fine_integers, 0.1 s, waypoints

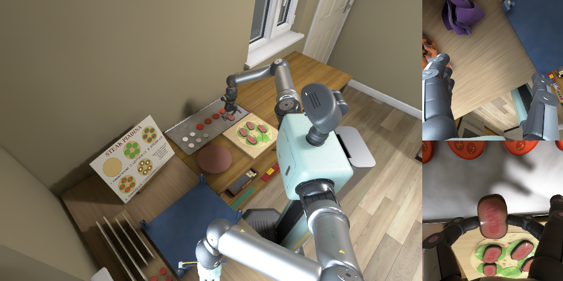R 287 -639 57, -1 -2 -100, -74 -67 2, 39, tips 0 -29 129, 23 91 138, 0 28 131, -23 94 137. L 451 367 296, 0 0 -100, 0 -100 0, 126, tips 0 76 145, 23 -74 147, 0 -74 147, -23 -74 147. Base. Camera 457 542 1216, -2 -64 -77, -100 3 1
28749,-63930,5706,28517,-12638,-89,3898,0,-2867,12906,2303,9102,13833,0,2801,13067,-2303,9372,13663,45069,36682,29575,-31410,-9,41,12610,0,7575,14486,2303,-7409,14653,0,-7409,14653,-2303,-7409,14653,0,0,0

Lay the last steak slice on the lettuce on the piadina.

21588,-58213,6422,26359,-16456,-294,2336,0,-2630,12866,2303,9135,13812,0,2325,13044,-2303,9379,13614,45042,36749,29552,-31418,-20,16,12610,0,7575,14485,2303,-7410,14652,0,-7410,14652,-2303,-7410,14652,33,32,0
